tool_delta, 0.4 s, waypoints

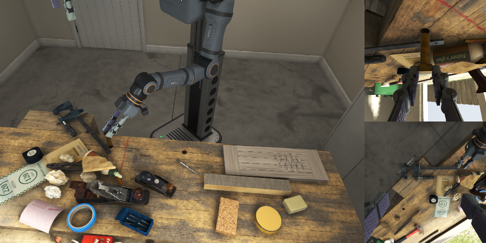R -365 331 792, 0 100 0, 65 0 -76, 106. L -256 699 627, -62 68 -40, 54 0 -84, 21. Camera 790, 2 72 70, 100 -3 0

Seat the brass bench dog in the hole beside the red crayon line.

R500500500 L502500503500500500491
